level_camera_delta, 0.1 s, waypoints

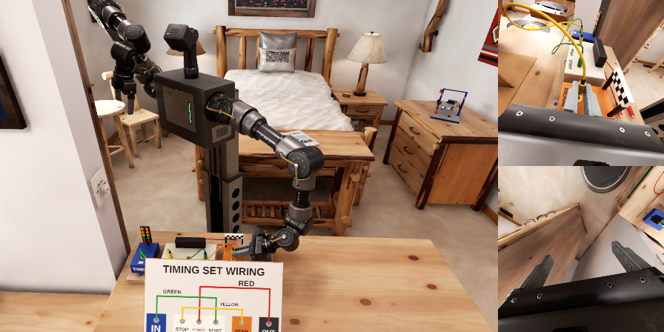R -501 415 1192, -25 96 15, 62 27 -73, 110. L -34 866 827, -91 40 9, 10 0 100, 11. Base. Camera 1796, 1 51 86, 100 -2 0

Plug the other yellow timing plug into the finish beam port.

R500500500500500500500 L500514502500500499489 B500500500
